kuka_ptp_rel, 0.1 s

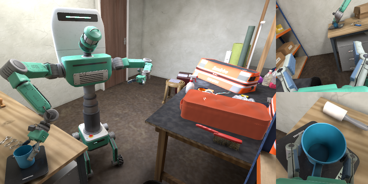R joints 117 37 28 94 -133 -69 -51, 637 -522 73, 51 -69 -51, -80 -59 0, 71. L joints 125 99 45 139 -16 -18 88, 384 266 215, 50 -86 -7, -86 -50 -8, 116. Torso joints 223. Base. Camera 1412 -402 685, -76 51 -41, 55 84 4

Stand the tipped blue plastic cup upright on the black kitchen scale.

R: GRIP(103.6)
